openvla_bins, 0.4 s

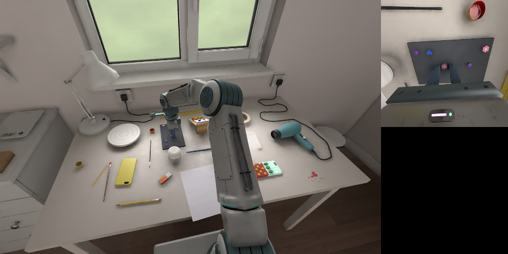R -95 41 919, 0 74 67, -24 -65 72, 23. Base. Head -11 42. Camera 1422, 0 -74 -67

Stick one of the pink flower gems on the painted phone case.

128 128 128 128 128 128 26 128 128 128 128 128
